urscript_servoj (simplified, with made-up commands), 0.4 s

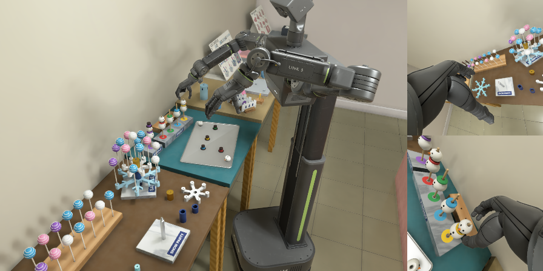R joints 16 80 -43 98 53 -33 36, 469 -458 166, 0 0 -100, 100 -7 0, 44, tips 12 11 105, 20 67 105, 5 68 105, -8 33 55, -17 33 49. L joints 18 113 2 118 103 -64 29, 428 375 532, 0 0 -100, -100 0 0, 81, tips 13 10 103, 18 -89 104, 3 -90 105, -11 -90 102, -24 -88 86. Torso joints 893. Base. Camera 638 1276 1058, -13 -82 -56, -99 16 0
right: servoj([0.2830, 1.4029, -0.7499, 1.7148, 0.9235, -0.5683, 0.6268])
right: rq_move(117)
right: set_thumb([0.012, 0.011, 0.105])
right: set_index([0.020, 0.067, 0.105])
right: set_middle([0.005, 0.068, 0.105])
right: set_ring([-0.008, 0.033, 0.055])
right: set_little([-0.017, 0.033, 0.049])
left: servoj([0.3198, 1.9806, 0.0285, 2.0534, 1.7913, -1.1181, 0.5073])
left: rq_move(0)
left: set_thumb([0.013, 0.010, 0.103])
left: set_index([0.018, -0.089, 0.104])
left: set_middle([0.003, -0.090, 0.105])
left: set_ring([-0.011, -0.090, 0.102])
left: set_little([-0.024, -0.088, 0.086])
set_torso([0.893])
set_base([0.000, 0.000, 0.0000])

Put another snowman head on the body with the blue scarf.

right: servoj([0.2092, 1.5534, -0.8340, 1.7632, 1.5839, -0.3288, -0.2275])
right: set_thumb([0.013, 0.011, 0.105])
right: set_little([-0.018, 0.033, 0.049])
left: servoj([0.3142, 1.9820, 0.0323, 2.0519, 1.7919, -1.1166, 0.5076])
